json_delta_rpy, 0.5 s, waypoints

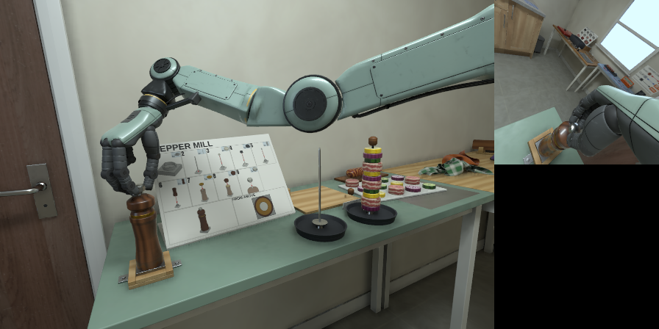R 811 134 202, 0 0 -100, 23 97 0, 17, tips 19 37 149, 31 74 150, 9 74 150, -14 51 69. Base. Camera 404 488 325, 40 -90 -19, -92 -39 -6

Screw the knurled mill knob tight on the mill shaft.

{"arm": {"position": {"x": -0.7, "y": 0.3, "z": 3.9}, "rotation": {"roll": 0.0, "pitch": -0.1, "yaw": 0.0}, "grip": 0.01, "thumb": {"thumb_x": 1.0, "thumb_y": 15.1, "thumb_z": -4.1}, "index": {"index_x": -1.2, "index_y": -7.0, "index_z": -2.0}, "middle": {"middle_x": -0.6, "middle_y": -8.1, "middle_z": -3.0}, "ring": {"ring_x": 0.0, "ring_y": 0.4, "ring_z": -2.4}}}
